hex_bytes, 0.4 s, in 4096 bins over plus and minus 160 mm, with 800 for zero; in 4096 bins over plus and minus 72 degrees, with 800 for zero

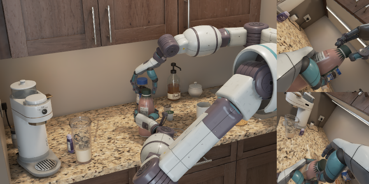R 6 627 1654, 1 100 2, -94 0 33, 60, tips 21 17 153, 29 97 155, 6 98 155. L 21 750 1686, 23 -3 97, 97 0 -23, 39, tips 21 -30 151, 29 -95 152, 6 -85 153. Camera 867, -2 36 93, 100 4 0

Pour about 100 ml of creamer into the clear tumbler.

8057FC8027F38036607E78008008008008008008008008007F18367F970E7FA7FECB0800800800800800800800800800
